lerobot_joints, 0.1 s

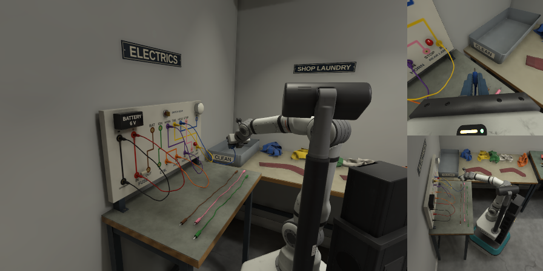R joints -7 -11 115 -21 27 26, 557 25 167, 78 -7 -63, -9 -100 0, 10. Torso joints 231. Base. Camera -420 597 492, 90 -37 -23, -38 -93 0
{"j1.pos": -7.0, "j2.pos": -11.2, "j3.pos": 115.3, "j4.pos": -20.8, "j5.pos": 27.0, "j6.pos": 26.5, "grip.pos": 10, "t1.pos": 231.3, "forward.pos": 0.0, "left.pos": 0.0, "turn_left.pos": 0.0}

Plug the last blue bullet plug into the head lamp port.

{"j1.pos": -3.4, "j2.pos": -8.1, "j3.pos": 107.4, "j4.pos": 1.9, "j5.pos": 29.3, "j6.pos": -2.7, "grip.pos": 0, "t1.pos": 231.3, "forward.pos": -0.1, "left.pos": 0.0, "turn_left.pos": 0.0}
